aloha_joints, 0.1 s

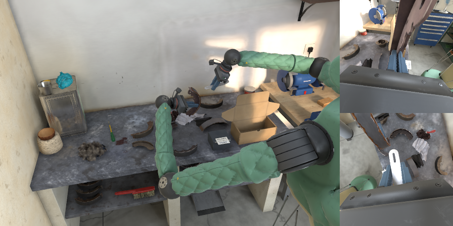R joints 84 22 -78 99 -103 76 0, 811 129 426, 25 37 -90, 95 -28 15, 23. L joints 37 38 -25 89 -63 81 -77, 819 234 324, -6 -96 -28, -98 11 -16, 3. Torso joints 827. Base. Camera -414 845 1209, 78 -28 -57, -36 -93 -4
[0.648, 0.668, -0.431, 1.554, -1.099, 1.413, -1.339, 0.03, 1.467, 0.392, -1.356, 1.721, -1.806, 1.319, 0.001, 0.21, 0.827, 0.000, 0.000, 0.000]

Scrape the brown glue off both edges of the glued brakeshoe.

[0.648, 0.668, -0.431, 1.554, -1.099, 1.412, -1.337, 0.00, 1.514, 0.317, -1.349, 1.639, -1.762, 1.355, -0.099, 0.00, 0.827, 0.000, 0.000, 0.000]
